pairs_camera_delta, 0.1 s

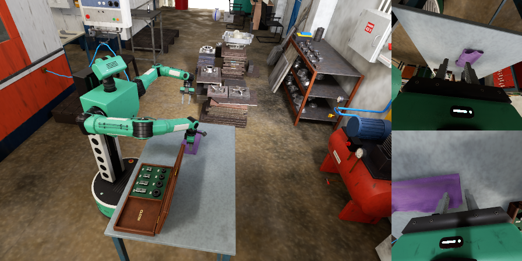R -33 116 1570, -3 79 62, -12 61 -78, 40. L -80 -223 1816, -11 99 4, 99 11 -8, 41. Base. Camera 1899, 4 -79 -62

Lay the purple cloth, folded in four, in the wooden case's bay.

R: position x=-7 y=+15 z=+12 rotation rx=+1.3 ry=+1.3 rz=+0.8 | L: position x=+0 y=+0 z=+0 | base forward=+0 left=+0 turn_left=+0.0
